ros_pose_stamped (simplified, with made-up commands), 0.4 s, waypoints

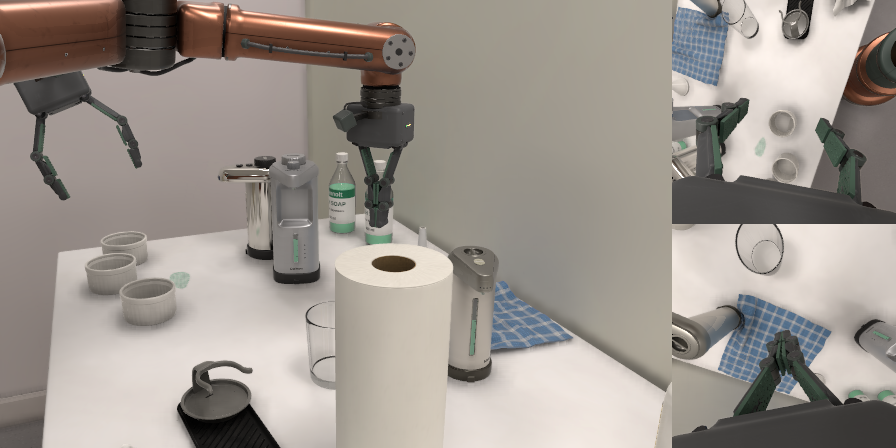R 639 -555 219, 0 0 -100, 30 95 0, 0. L 534 -120 289, 0 -40 -92, -53 78 -33, 110. Camera -337 -697 531, 93 20 -32, 21 -98 -1
right_pose: {position: {x: 0.6385, y: -0.5552, z: 0.2186}, orientation: {x: -0.154, y: -0.988, z: 0.001, w: 0.001}}
right_gripper: {position: 0.0000}
left_pose: {position: {x: 0.5336, y: -0.1197, z: 0.2894}, orientation: {x: 0.269, y: -0.942, z: 0.194, w: 0.057}}
left_gripper: {position: 0.1100}

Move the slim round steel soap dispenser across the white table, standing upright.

right_pose: {position: {x: 0.6287, y: -0.5725, z: 0.2327}, orientation: {x: -0.121, y: -0.993, z: 0.000, w: 0.001}}
right_gripper: {position: 0.0387}
left_pose: {position: {x: 0.5331, y: -0.1201, z: 0.2894}, orientation: {x: 0.268, y: -0.942, z: 0.195, w: 0.056}}
